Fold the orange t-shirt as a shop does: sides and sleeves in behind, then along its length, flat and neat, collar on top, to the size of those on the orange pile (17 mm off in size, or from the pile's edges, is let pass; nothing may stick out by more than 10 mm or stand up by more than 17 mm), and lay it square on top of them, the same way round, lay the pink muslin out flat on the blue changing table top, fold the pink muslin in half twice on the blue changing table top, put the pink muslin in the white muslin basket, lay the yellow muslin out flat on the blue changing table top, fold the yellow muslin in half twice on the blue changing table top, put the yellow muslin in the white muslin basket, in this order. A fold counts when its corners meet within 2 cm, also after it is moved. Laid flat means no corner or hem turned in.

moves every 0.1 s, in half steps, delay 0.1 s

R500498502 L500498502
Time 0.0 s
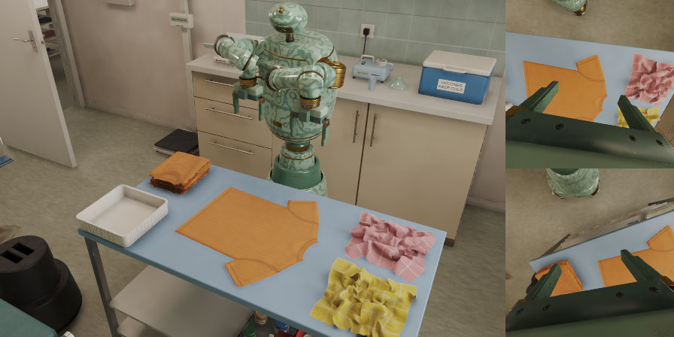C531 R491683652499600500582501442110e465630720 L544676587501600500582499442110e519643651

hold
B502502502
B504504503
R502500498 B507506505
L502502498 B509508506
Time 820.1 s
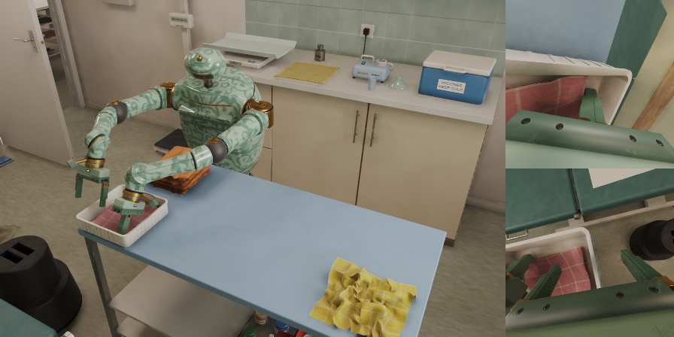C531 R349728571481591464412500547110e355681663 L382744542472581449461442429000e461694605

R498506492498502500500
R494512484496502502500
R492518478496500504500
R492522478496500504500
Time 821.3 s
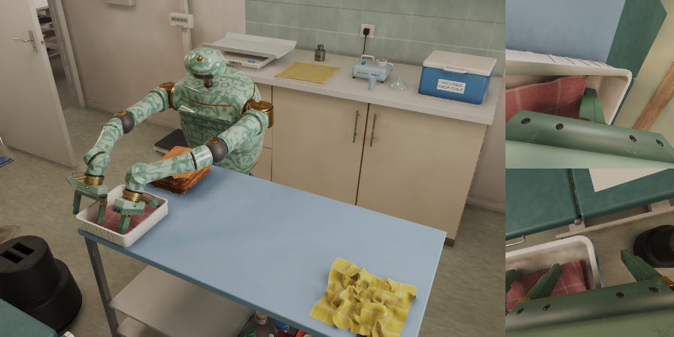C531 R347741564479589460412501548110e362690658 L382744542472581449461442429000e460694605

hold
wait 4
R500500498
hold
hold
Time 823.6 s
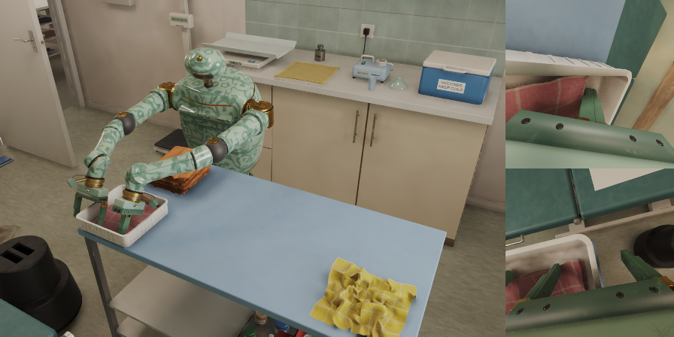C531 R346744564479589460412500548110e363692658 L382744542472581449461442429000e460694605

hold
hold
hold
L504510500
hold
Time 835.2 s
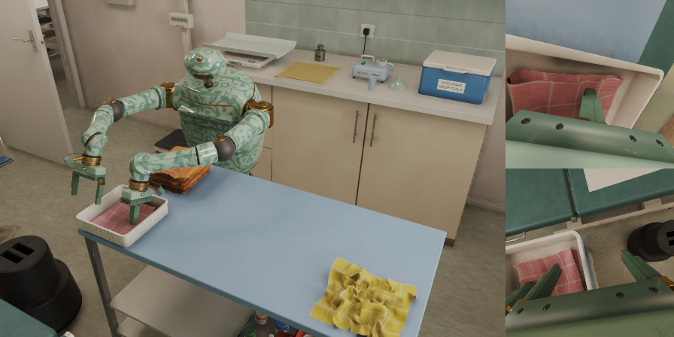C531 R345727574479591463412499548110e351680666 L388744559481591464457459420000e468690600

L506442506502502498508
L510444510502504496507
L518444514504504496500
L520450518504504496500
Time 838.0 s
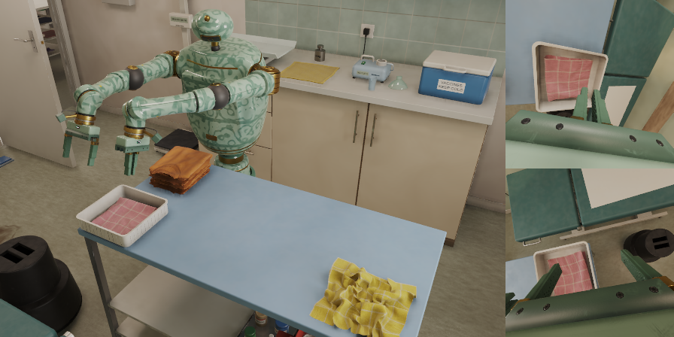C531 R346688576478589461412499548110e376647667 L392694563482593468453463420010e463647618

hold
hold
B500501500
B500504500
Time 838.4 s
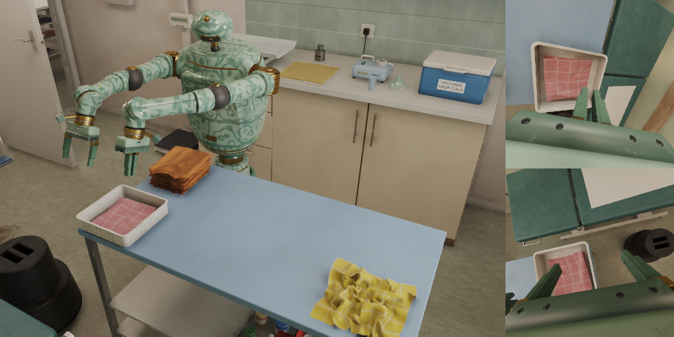C531 R346688575478589461412499548110e376647667 L392694562482593467453463420010e464647618

B500509500
B500514500
B500519500
B499524500
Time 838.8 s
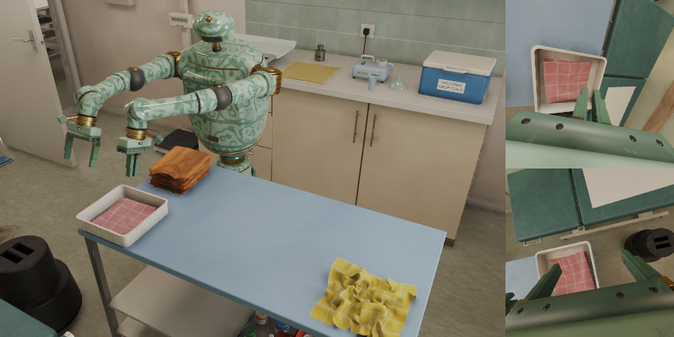C531 R348688574478589461412499548110e379647665 L395694561482593467452463420010e467647617

B499528500
L502498502 B500533500
B500537500
B499542500
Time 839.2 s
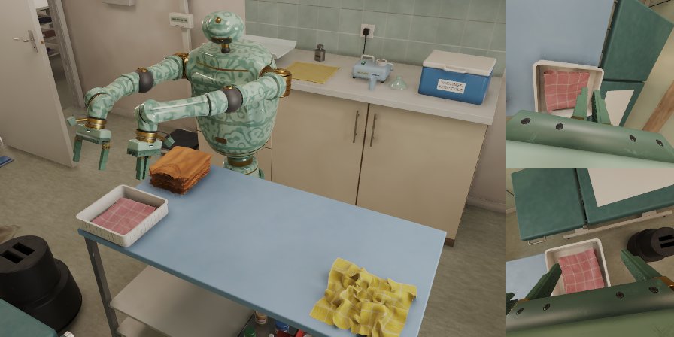C531 R359688568478589461412499548110e389647660 L405694555482593467453463420010e477647611

B499545501
B499550501
B499553500
B499556500
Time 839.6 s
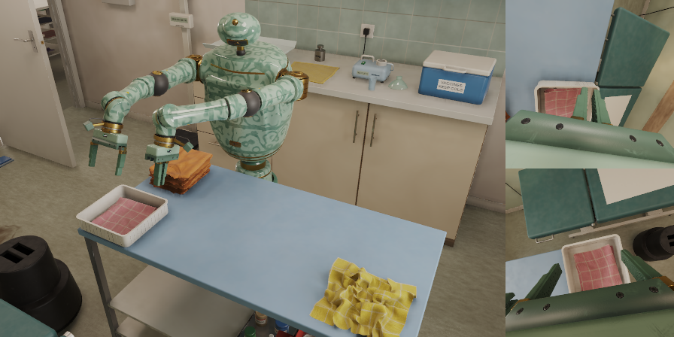C531 R376688559478589461412499548110e407647650 L423694546482593467453463420010e494647602

B500560500
B500561501
R502498500 B499563501
B499566500
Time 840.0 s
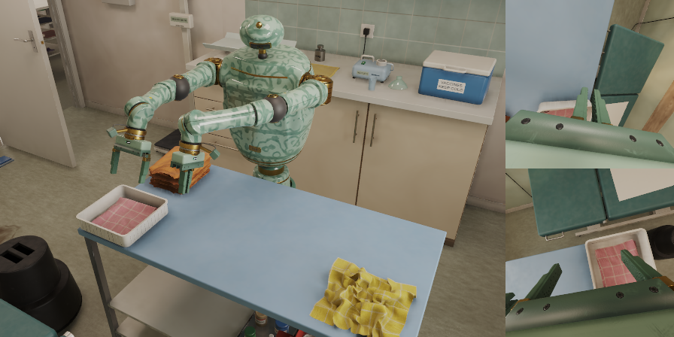C531 R398688547478589461412499548110e429647639 L445694534482593467453463420010e516647590

B499568500
B499569501
B499571501
B499571500
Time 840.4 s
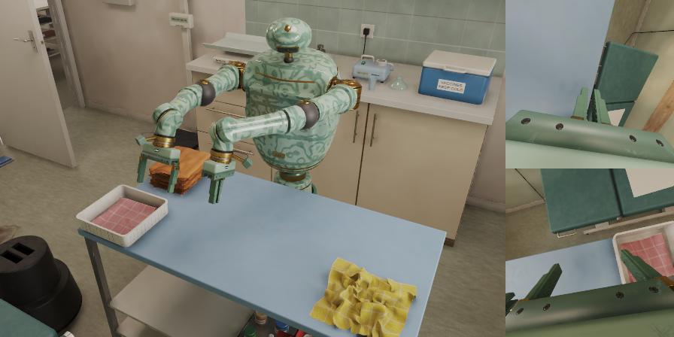C531 R427688532478589461412499547110e461647621 L474694519482593467453463420010e549647573

B499571500
B499570500
B499570500
B499569501
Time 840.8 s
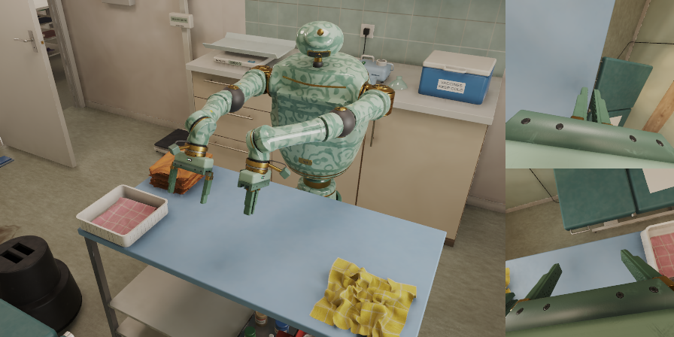C531 R451688519478589461412499547110e481647611 L497694507482593467453463420010e569647563

B499567501
B499567500
B499565500
B499562501
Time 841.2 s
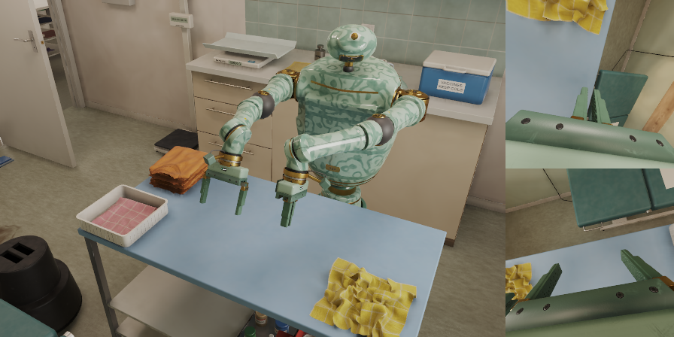C531 R480688504478589461412499547110e513647594 L526694491482593467453463420010e601647546

B499558501
B499557500
B500554500
B500550500
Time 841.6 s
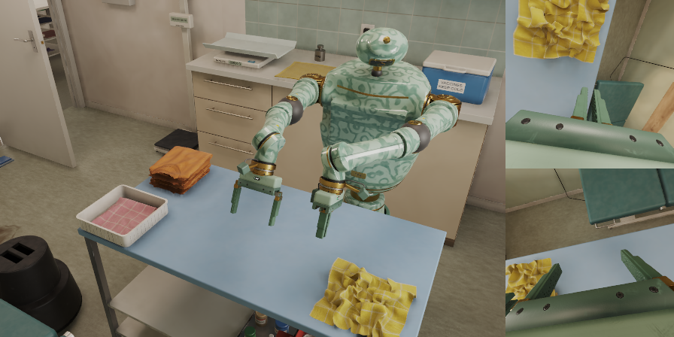C531 R499688494478589461412499547110e530647585 L546694481482593467453463420010e617647537

B499546500
B499542500
B499537501
B500534501
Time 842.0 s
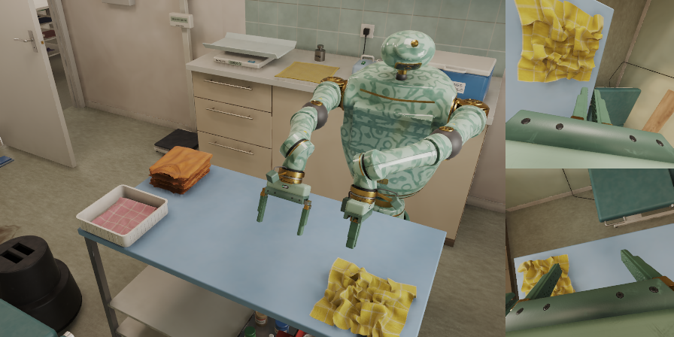C531 R517688484478589461412499547110e547647576 L564694472482593467453463420010e635647528

B500530500
B500525500
B499519500
B500514500
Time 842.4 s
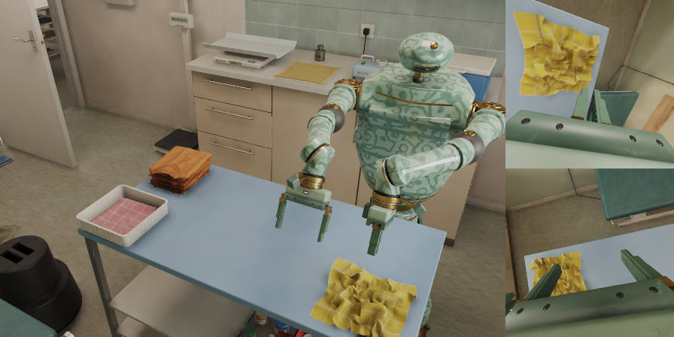C531 R529688478478589461412499547110e559647570 L576694465482593467453463420010e647647522

B500509500
B500505500
hold
hold
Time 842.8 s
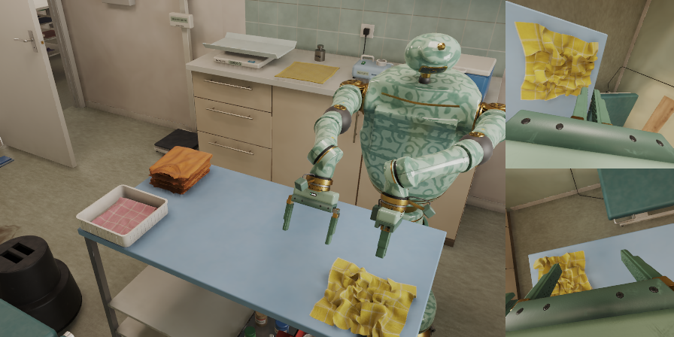C531 R533688476478589461412499547110e563647568 L580694463482593467453463420010e651647520

hold
hold
R510510510504496500494 L512510504500514496504
R518520522508492500487 L522520510502528490507
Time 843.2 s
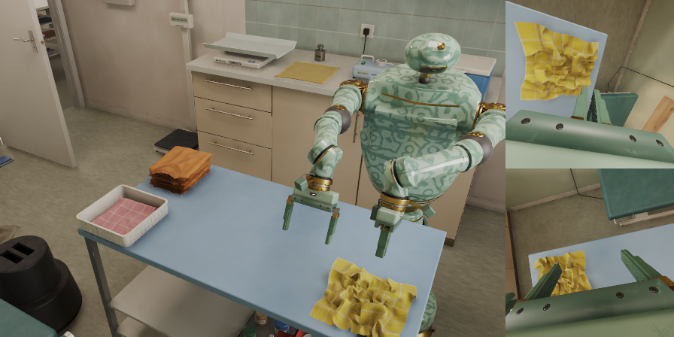C531 R533688476478589461412499547110e563647568 L580694464482593467453463420010e651647520

R522526528508490498500 L526526512502534488500
R524526526508490498494 L526526512502534488503
R524526526510490498500 L526526510502534488500
R524526526510488498493 L526526510502534488504
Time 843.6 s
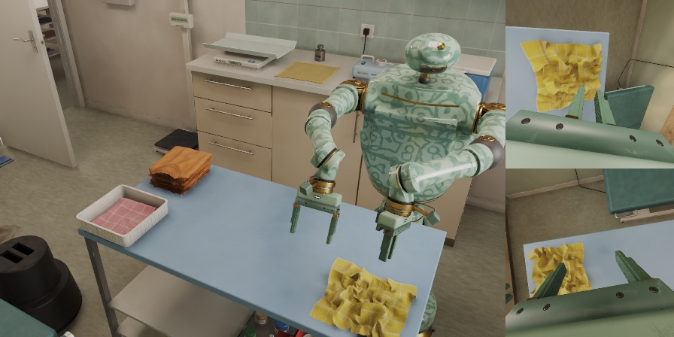C531 R537693481481591464409497541091e552646573 L584699466483594472434468432020e657648516

R522526526510488498500 L526526510502534488500
R522526526510490498494 L524524512502534488503
R522526524510490500500 L522524512502534488500
R522528524508490500493 L522524512502534488504
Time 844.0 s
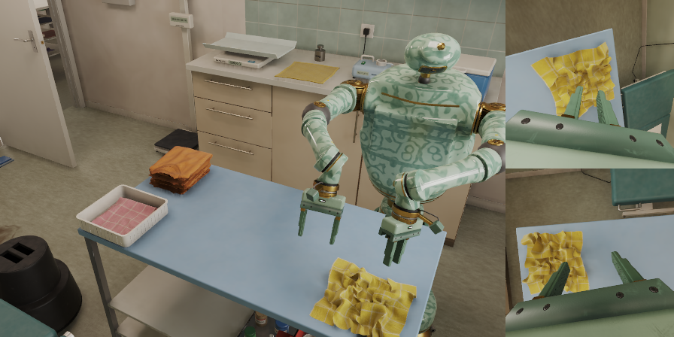C531 R541699486484594470406495534078e547647575 L589705468485596477416476451027e662650513

R522528524508490498500 L522524512502534488500
R522526524510490498494 L520522514502534488503
R522526524510490498500 L522522514502534488500
R522526524510490498494 L522522514502532490500
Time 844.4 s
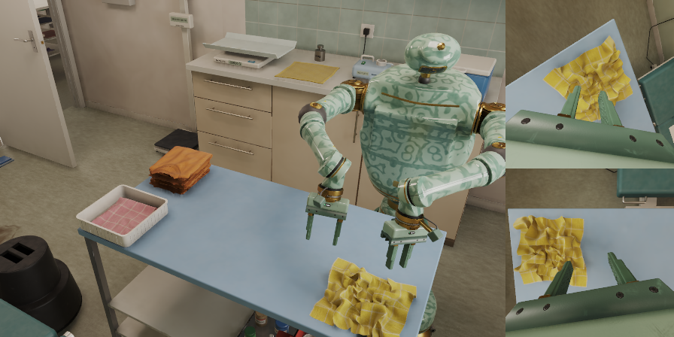C531 R546705491487596475404494526065e545649577 L594710470489598482405484474034e665651512

R522528524510490498500 L520522514502534492500
R522528522508488500496 L518522514502534492500
R522528524508486498500 L518520514502536494500
R522528526508486498496 L516518516502536494500
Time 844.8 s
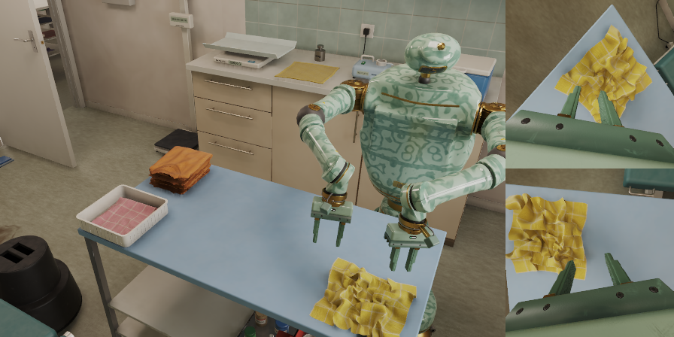C531 R551711495489597480402493518055e543650578 L598715473492599486400491498034e668652510

R522526526508486498500 L516516514502536494500
R524526524508484498496 L516516514504536494500
R524528524510484496500 L516514514504536496500
R524528526510486496496 L516514514502534496500
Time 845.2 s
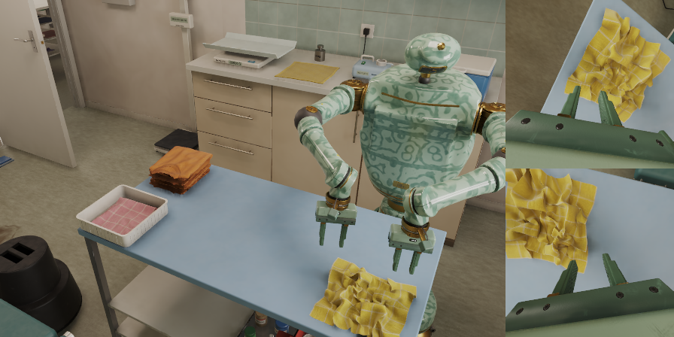C531 R555717501493599485400494507047e542652579 L601719476493599490403495525034e671653509

R524528526508486498500 L516516514502534496500
R522528524508486498496 L516518516502534494500
R520528522508486498500 L516520516502534494500
R520530520508484498496 L516520514504536494500
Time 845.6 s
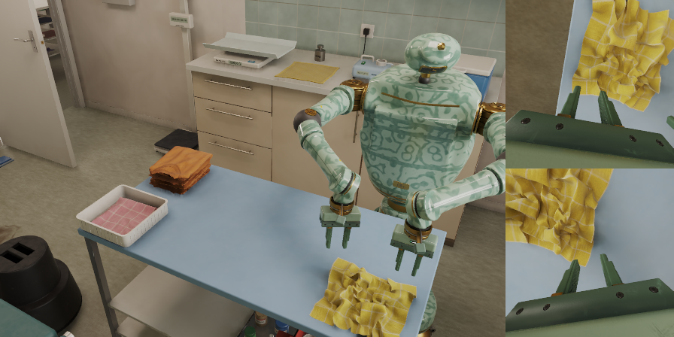C531 R560724506496600491400496496039e541655579 L605723479494600494413498549034e674654508

R518530518508484498500 L516522514504536496500
R516532516508486496500 L516526514502536496500
R514534514506488498500 L516530514502534494500
R512536512506490498500 L516534514502534494500
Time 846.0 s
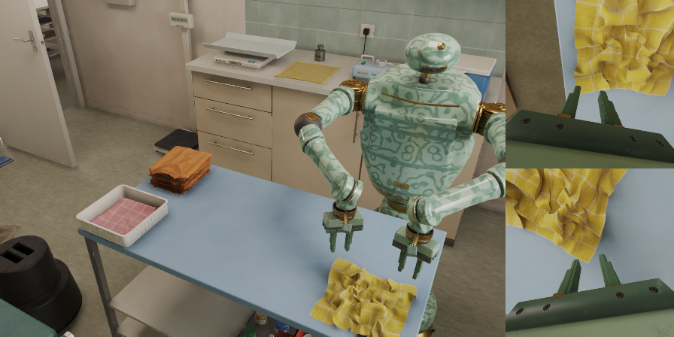C531 R564731509499600497401498484035e542658578 L608728481497600497428500570034e676656508

R512538510504492498500 L516546512502536496500
R510536508502492498500 L516556512504534498500
R504522506 L510538508502520498500
L504512504
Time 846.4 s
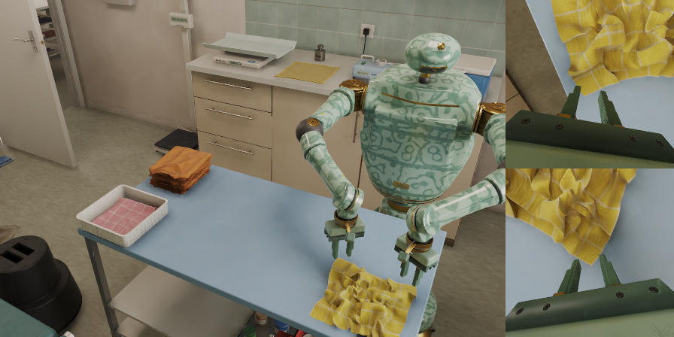C531 R566739511500600500403500478035e543663578 L611738484500600500449500586034e676661508

R500498502 L500498502
hold
hold
hold
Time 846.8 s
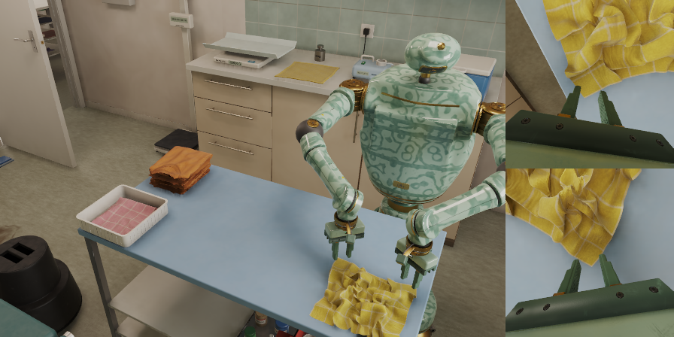C531 R566740512500600500403500477035e543663578 L612740484500600500451500587034e676661508

R500510502 L502508494
R502520502 L502520490502500502500
R502524500502500502500 L502524494
R502520500 L500518500
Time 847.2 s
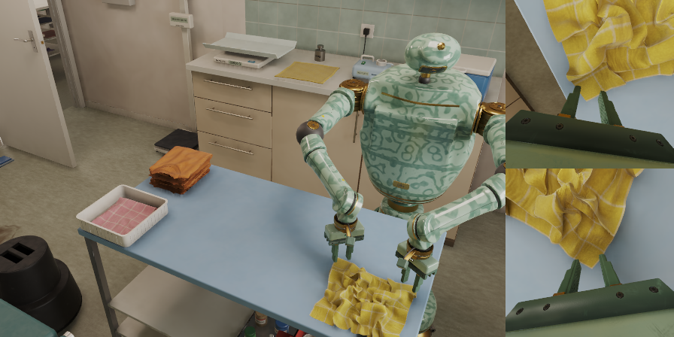C531 R566743512500600500403500477035e544665577 L612743483499600501451499587034e676664508

R502512502500500500500 L500510502
R500506502 L500506502
L500504500
hold
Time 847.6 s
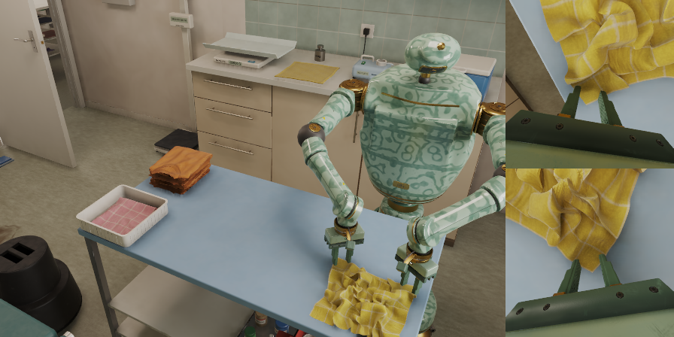C531 R567745512500600500403500477035e545667577 L612745483499600501451499587034e675665508

hold
hold
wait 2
R500502500 L502500502
R500504502 L500502502
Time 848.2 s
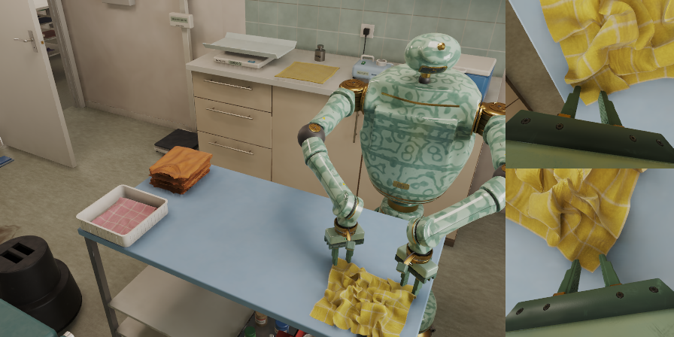C531 R567745512500600500403500477035e545667577 L612745483499600501451499587034e675665508

R500506502 L500506500
R500506502 L500506500
R500506500 L500506502
R500506500 L500508502
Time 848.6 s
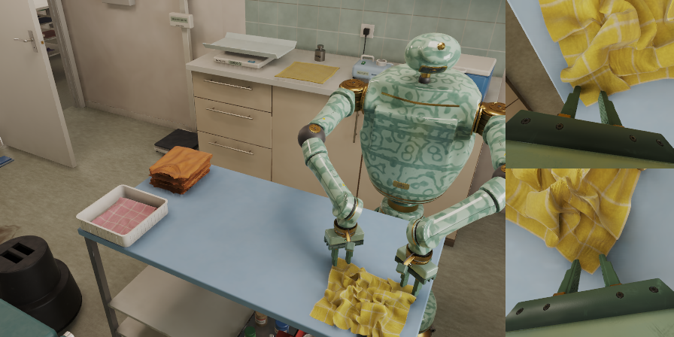C531 R566746512500600500403500477035e545667577 L612746483499600500451499587034e675666508

hold
hold
L502506502
R500508500
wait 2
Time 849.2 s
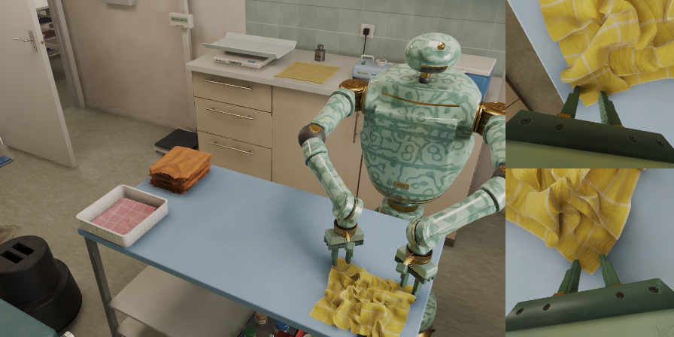C531 R566746512500600500403500477035e545668577 L612746483499600500451500587034e675666508

hold
L500506502500500498500
hold
hold
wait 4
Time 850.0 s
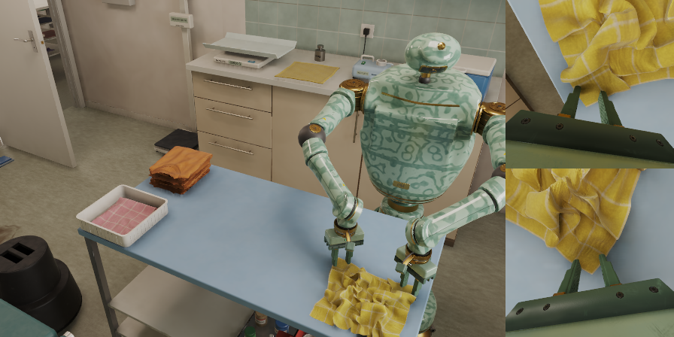C531 R566746512500600500403500477035e545668577 L612746483500600499451501587034e675666509

L502508500
R500506500 L502508500500500500500
hold
L502506502
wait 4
R500506500500500500493 L500508500500500498495
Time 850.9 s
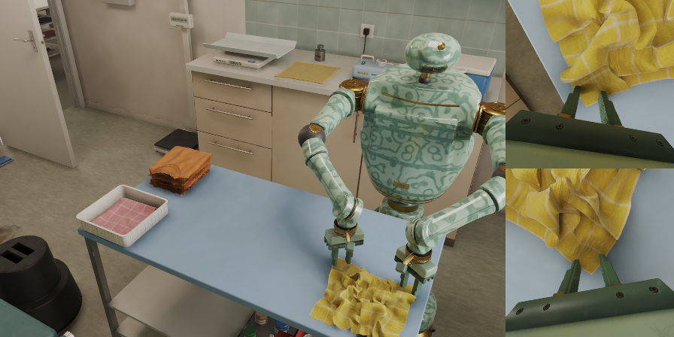C531 R566746512500600500403500477035e545667577 L612746483500600499451501587034e675666508

hold
R500506500500500500496 L502506502502500498492
L502506500502500498495
R500508502500500500494 L502508500500500498492
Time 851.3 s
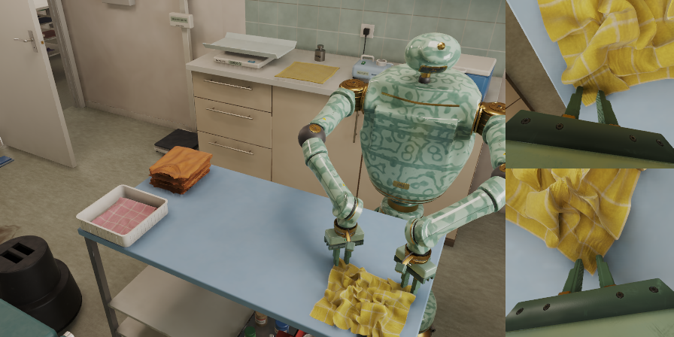C531 R566746512500600500403500477024e545668577 L612746483501600500451501587024e674666509

R500506502
L502506500
hold
R500508500502500500495 L502508500500500500495
hold
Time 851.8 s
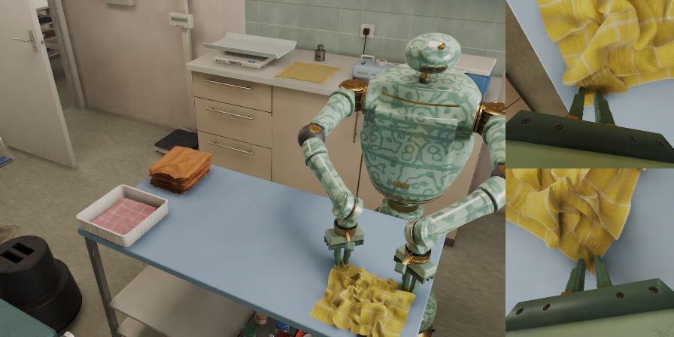C531 R566746512500600500403500477018e545667577 L612746483501600499451501587018e674666509

R500506502 L502506500
hold
R500506500500500500495 L502508500500500498496
hold
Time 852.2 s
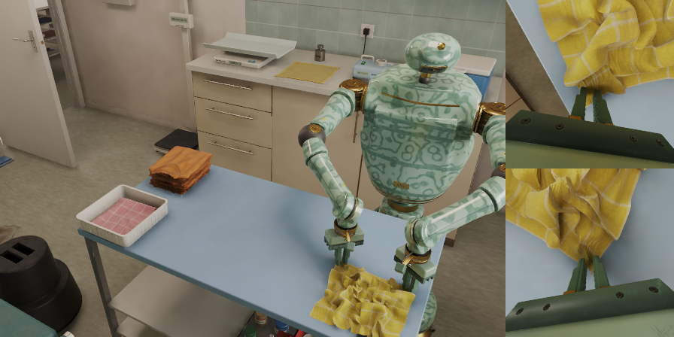C531 R566746512500600500403500477014e545667577 L612746483501600499451501587014e674666509

hold
R500508500 L502506498
R500508500500500500497 L502506498500500500497
L502508500
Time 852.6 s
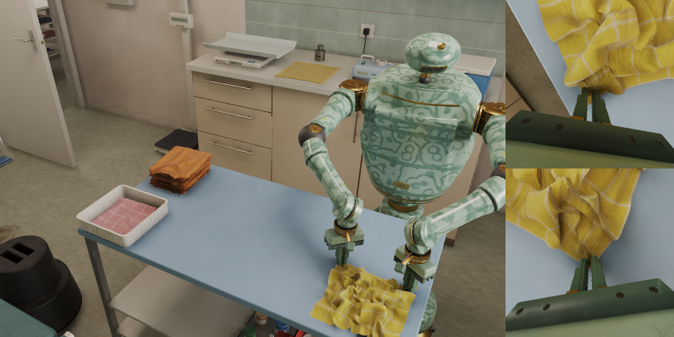C531 R567746512500600500403500477002e545668577 L612746483501600499452501587003e674666509

R500506502500500500505 L502508500500500500505
hold
R500506500500500498497 L502506500502500498497
hold
